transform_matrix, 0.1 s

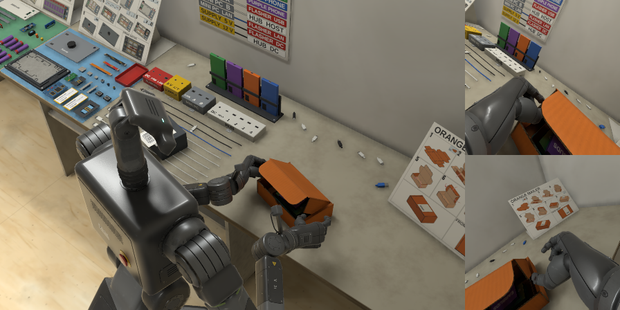R 457 -146 899, 70 52 -48, 64 -77 10, 34, tips 15 13 124, 15 79 126, 6 45 71, -10 42 63, -22 40 57. L 504 97 871, 81 -43 -41, -50 -87 -8, 0, tips 17 -39 124, 16 -56 127, 7 -43 68, -10 -42 60, -21 -40 54. Base. Camera -350 -838 2299, 41 55 -73, 78 -63 -3
right matrix: 0.319 0.635 0.703 0.457 0.377 -0.766 0.521 -0.146 0.870 0.098 -0.484 0.899; gripper: 0.034; thumb: 0.015 0.013 0.124; index: 0.015 0.079 0.126; middle: 0.006 0.045 0.071; ring: -0.010 0.042 0.063; little: -0.022 0.040 0.057
left matrix: 0.324 -0.495 0.806 0.504 -0.265 -0.865 -0.425 0.097 0.908 -0.076 -0.412 0.871; gripper: 0.000; thumb: 0.017 -0.039 0.124; index: 0.016 -0.056 0.127; middle: 0.007 -0.043 0.068; ring: -0.010 -0.042 0.060; little: -0.021 -0.040 0.054
base: 0.000 0.000 0.000

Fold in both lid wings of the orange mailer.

right matrix: 0.338 0.727 0.598 0.467 0.515 -0.675 0.529 -0.158 0.788 0.129 -0.602 0.905; gripper: 0.033; thumb: 0.015 0.014 0.125; index: 0.015 0.079 0.125; middle: 0.006 0.044 0.074; ring: -0.010 0.042 0.065; little: -0.022 0.040 0.059
left matrix: 0.324 -0.498 0.805 0.504 -0.266 -0.864 -0.428 0.097 0.908 -0.075 -0.412 0.870; thumb: 0.016 -0.045 0.123; index: 0.017 -0.048 0.124; ring: -0.011 -0.042 0.059
